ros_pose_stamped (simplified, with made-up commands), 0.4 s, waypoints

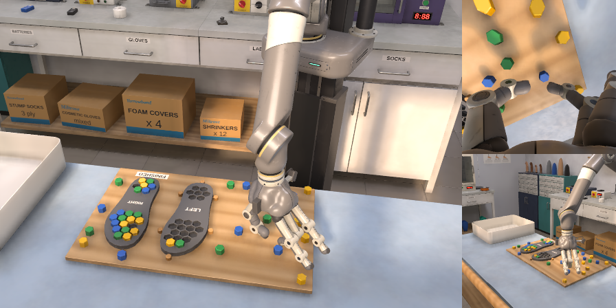R 623 206 55, 1 11 -99, 16 98 11, 29, tips 0 -28 158, 30 124 157, 0 25 160, -30 119 162. Base. Camera 1385 535 862, -71 -42 -56, -52 86 1
pose: {position: {x: 0.6228, y: 0.2060, z: 0.0547}, orientation: {x: 0.081, y: 0.995, z: 0.055, w: 0.003}}
gripper: {position: 0.0290}
thumb: {thumb_x: 0.0000, thumb_y: -0.0276, thumb_z: 0.1582}
index: {index_x: 0.0303, index_y: 0.1245, index_z: 0.1570}
middle: {middle_x: 0.0000, middle_y: 0.0247, middle_z: 0.1602}
ring: {ring_x: -0.0303, ring_y: 0.1191, ring_z: 0.1619}
base: {forward: 0.0000, left: 0.0000, turn_left: 0.000}

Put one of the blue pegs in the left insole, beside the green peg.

pose: {position: {x: 0.6245, y: 0.2212, z: 0.0482}, orientation: {x: 0.127, y: 0.991, z: 0.051, w: 0.008}}
gripper: {position: 0.0282}
thumb: {thumb_x: 0.0000, thumb_y: -0.0266, thumb_z: 0.1582}
index: {index_x: 0.0303, index_y: 0.1249, index_z: 0.1566}
middle: {middle_x: 0.0000, middle_y: 0.0251, middle_z: 0.1601}
ring: {ring_x: -0.0303, ring_y: 0.1238, ring_z: 0.1574}
base: {forward: 0.0001, left: 0.0000, turn_left: 0.000}
